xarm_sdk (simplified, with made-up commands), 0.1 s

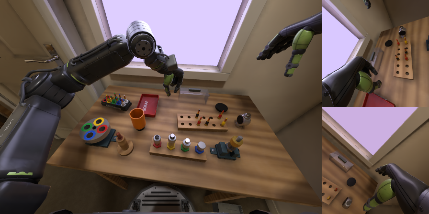R 440 -360 264, 0 0 -100, 100 0 0, 96, tips 15 -12 123, 21 106 124, 4 106 125, -13 107 122, -28 104 102. L 453 -48 141, -1 -1 -100, -57 82 0, 9, tips 15 -30 125, 15 -64 125, 7 -44 74, -10 -41 66, -22 -39 59. Camera 102 -2 412, 70 0 -72, 0 -100 0
right.set_servo_cartesian([439.8, -360.5, 263.7, -179.9, 0.0, 90.0])
right.set_gripper_position(850)
right.move_thumb(14.9, -12.0, 123.1)
right.move_index(21.1, 105.6, 124.2)
right.move_middle(3.9, 106.3, 125.3)
right.move_ring(-12.5, 106.7, 121.6)
right.move_little(-28.1, 104.3, 102.2)
left.set_servo_cartesian([453.4, -47.7, 141.4, -180.0, -0.6, -145.1])
left.set_gripper_position(79)
left.move_thumb(15.2, -29.8, 124.6)
left.move_index(15.2, -63.9, 125.5)
left.move_middle(6.7, -43.7, 74.5)
left.move_ring(-9.6, -40.7, 65.6)
left.move_little(-21.5, -39.2, 59.4)

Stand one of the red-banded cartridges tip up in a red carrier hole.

right.set_servo_cartesian([440.0, -360.2, 263.6, -179.9, 0.0, 90.0])
left.set_servo_cartesian([443.4, -97.9, 141.6, -180.1, -0.6, -147.8])
left.set_gripper_position(75)
left.move_thumb(15.5, -29.6, 124.7)
left.move_index(15.1, -64.5, 125.5)
left.move_middle(6.6, -43.3, 73.9)
left.move_ring(-9.6, -40.8, 65.6)
left.move_little(-21.3, -39.1, 59.5)
